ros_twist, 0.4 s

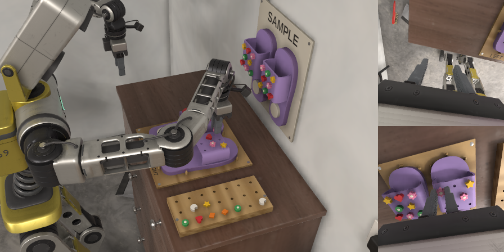R 545 -93 74, 0 0 -100, -5 -100 0, 17. L 333 252 140, 0 0 -100, -6 -100 0, 56. Base. Camera 100 -985 920, 28 71 -65, 93 -37 0

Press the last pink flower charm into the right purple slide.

right_twist: {linear: {x: 0.000, y: 0.000, z: -0.044}, angular: {x: 0.00, y: 0.00, z: 0.00}}
right_gripper: {position: 0.000}
left_twist: {linear: {x: 0.000, y: 0.000, z: 0.000}, angular: {x: 0.00, y: 0.00, z: 0.00}}
left_gripper: {position: 0.056}
cmd_vel: {linear: {x: 0.000, y: 0.000}, angular: {z: 0.000}}
